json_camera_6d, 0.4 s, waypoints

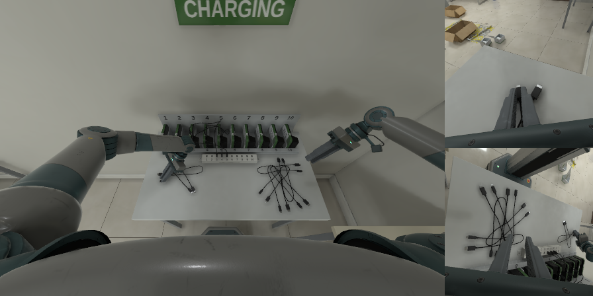R 397 49 668, -55 58 60, -83 -31 -46, 28. L -329 169 833, -59 72 36, -56 -69 46, 11. Base. Head 0 56. Camera 803, 0 -56 -83
{"right": {"position": [0.397, 0.049, 0.668], "rotation": [0.083, 0.752, -0.654, -0.830, -0.310, -0.463], "gripper": 0.028}, "left": {"position": [-0.329, 0.169, 0.833], "rotation": [-0.584, -0.070, -0.809, -0.559, -0.688, 0.463], "gripper": 0.011}, "base": [0.000, 0.000, 0.000], "head": [-0.002, 0.977]}

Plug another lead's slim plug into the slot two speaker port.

{"right": {"position": [0.397, 0.049, 0.668], "rotation": [0.083, 0.752, -0.654, -0.831, -0.310, -0.462], "gripper": 0.028}, "left": {"position": [-0.328, 0.165, 0.827], "rotation": [-0.585, -0.067, -0.808, -0.557, -0.691, 0.461], "gripper": 0.002}, "base": [0.000, 0.000, 0.000], "head": [-0.001, 0.976]}
